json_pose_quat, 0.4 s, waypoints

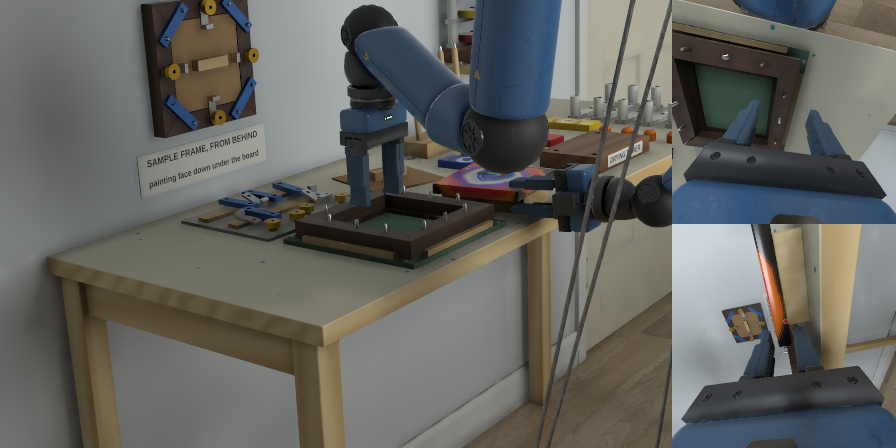R 364 -158 37, 99 10 -8, -8 -1 -100, 30. L 424 105 96, 0 0 -100, -8 100 0, 66. Base. Camera -622 1230 500, 68 -68 -28, -72 -70 -6
{"right": {"position": [0.364, -0.158, 0.037], "rotation": [0.502, -0.547, 0.491, -0.456], "gripper": 0.030}, "left": {"position": [0.424, 0.105, 0.096], "rotation": [0.002, -0.039, 0.999, 0.001], "gripper": 0.066}, "base": [0.000, 0.000, 0.000]}

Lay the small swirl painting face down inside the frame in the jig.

{"right": {"position": [0.374, -0.158, 0.037], "rotation": [0.505, -0.545, 0.493, -0.453], "gripper": 0.012}, "left": {"position": [0.425, 0.104, 0.096]}, "base": [0.001, 0.000, 0.000]}
